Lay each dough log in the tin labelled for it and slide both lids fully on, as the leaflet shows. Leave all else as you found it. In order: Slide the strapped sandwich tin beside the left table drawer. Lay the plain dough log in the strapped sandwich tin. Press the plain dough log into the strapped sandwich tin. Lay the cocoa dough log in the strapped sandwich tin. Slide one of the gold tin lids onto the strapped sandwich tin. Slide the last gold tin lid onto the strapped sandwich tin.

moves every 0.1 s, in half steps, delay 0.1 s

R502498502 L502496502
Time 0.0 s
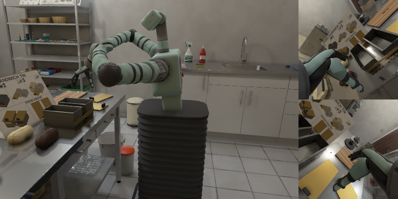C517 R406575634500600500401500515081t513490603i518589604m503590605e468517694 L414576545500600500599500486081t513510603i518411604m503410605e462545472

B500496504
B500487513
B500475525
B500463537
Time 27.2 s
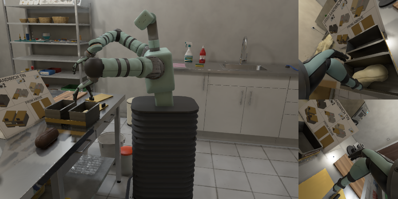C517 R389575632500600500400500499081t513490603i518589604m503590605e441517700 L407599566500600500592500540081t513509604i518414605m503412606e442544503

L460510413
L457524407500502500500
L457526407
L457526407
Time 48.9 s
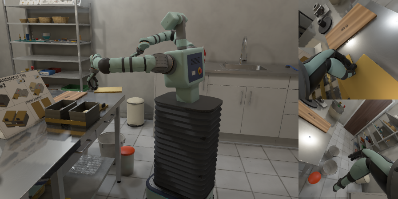C517 R468575724500600500417500556081t513490603i518589604m503590605e550517751 L404607656540592499592460498009t513473604i517451605m504451605e438555587

L515490490500536500500
L517490492500534500500
L517490492500534498500
L515490490500536498500
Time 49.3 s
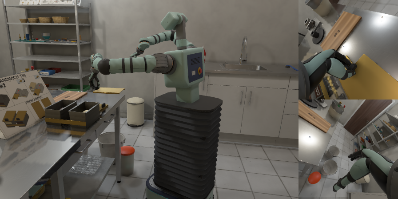C517 R468575724500600500417500556081t513490603i518589604m503590605e550517751 L407605654538592488588460474009t513473604i517451605m504451605e438556583

L515490490500536500500
L517490492500536500500
L517490492500536498500
L515490490500534498500
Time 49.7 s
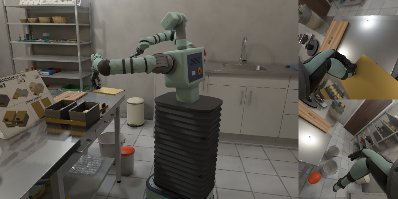C517 R468575724500600500417500556081t513490603i518589604m503590605e550517751 L410604652533592478577460450009t513473604i517451605m504451605e439556579

L517490490500536498500
L517490490500536500500
L517490492500536500500t500487496i501507498
L517490492498536498500
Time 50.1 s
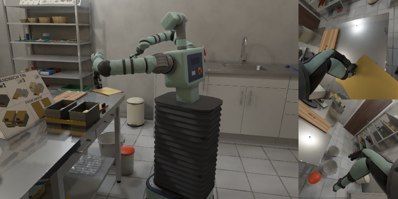C517 R468575724500600500417500556081t513490603i518589604m503590605e550517751 L413603649526592470561460431009t513473604i517451605m504451605e440557576

L517490490498534498500
L517492490500534500500
L517490490500536500500
L517490490500536500500
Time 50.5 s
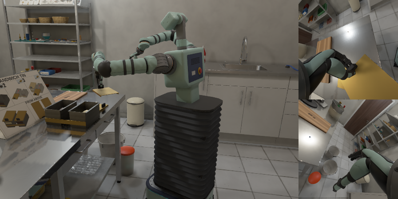C517 R468575724500600500417500556081t513490603i518589604m503590605e550517751 L416602647517592464540460417009t513473604i519451605m504451605e440558574

L517490490500536498500
L517490490498536498500
L519492489498536500500
L519492491500534500500
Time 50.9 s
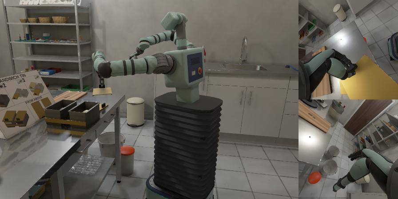C517 R468575724500600500417500556081t513490603i518589604m503590605e550517751 L419600644507592460515460410009t513473604i519451605m504451605e441558572

L517494490500534500500
L517498490498534500500
L515504490498530500500
L513508492498524498500
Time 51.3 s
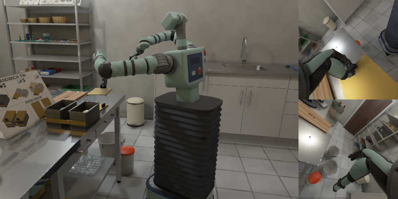C517 R468575724500600500417500556081t513490603i518589604m503590605e550517751 L422600642496592460492460409009t513473604i519451605m504451605e441559570

L510514497498516498500
L506518499500508500500
L504510497500504500500
hold
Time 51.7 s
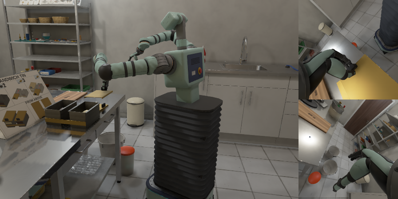C517 R468575724500600500417500556081t513490603i518589604m503590605e550517751 L423604641492592461482460410010t513473604i519451605m504451605e442561569

hold
hold
L502498502
hold
L504498499
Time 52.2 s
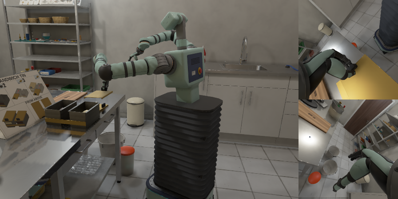C517 R468575724500600500417500556081t513490603i518589604m503590605e550517751 L423605641492592461481460410009t513473604i519451605m504451605e442562569

hold
Lt502486495i499505498
L502496500
L502496498
L503500490503502504500
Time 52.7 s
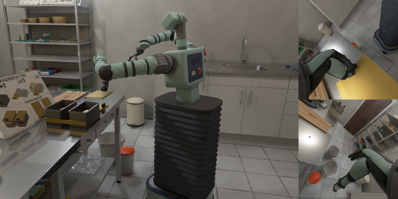C517 R468575724500600500417500556081t513490603i518589604m503590605e550517751 L423605641492592461481460410009t513473604i518451605m504451605e442562569

L504504481507502507500
L503504479507502505500
L502506482t500488496i499507498
L500506486
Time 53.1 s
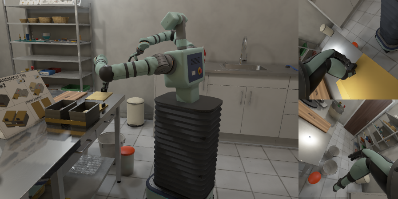C517 R468575724500600500417500556081t513490603i518589604m503590605e550517751 L423606638489593464481463409009t514472604i518450605m504451605e444563564

L501506490500500500500
L501504490
L498502486502500500500
L500500484
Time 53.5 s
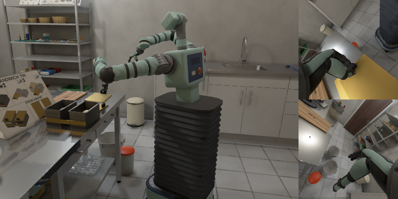C517 R468575724500600500417500556081t513490603i518589604m503590605e549517751 L423608636489593465481463409009t514472604i517450605m504451605e445563562

L500498482
L497496476
L494498471t499490497i500510497m500507497
L492498469
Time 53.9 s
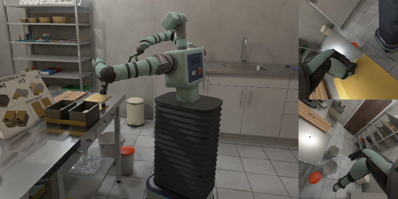C517 R468575724500600500417500556081t513490603i518589604m503590605e550517751 L422609633489594466481465408009t514470604i517448606m504449606e446563558

L492496471
L495496478
L498498488
L499498492
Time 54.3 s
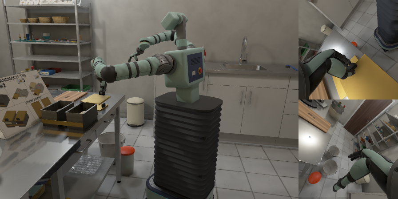C517 R468575724500600500417500556081t513490603i518589604m503590605e550517751 L421608628489594466481465408009t514470604i518449606m504449606e448561555

hold
hold
hold
L501496504498498502500
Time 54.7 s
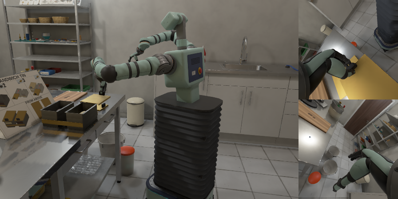C517 R468575724500600500417500556081t513490603i518589604m503590605e549517751 L421608628489594466481465408009t513470604i518449606m504449606e448561555

L502494516
L505488524
L507484525
L509482525
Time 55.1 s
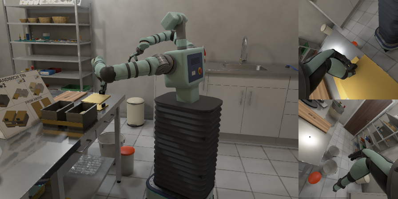C517 R467575724500600500417500556081t513490603i518589604m503590605e549517751 L421607631489593466482464408009t513472604i518451605m504450605e447561557

L509484521
L506488513t500487495i500507497m500505498
hold
hold
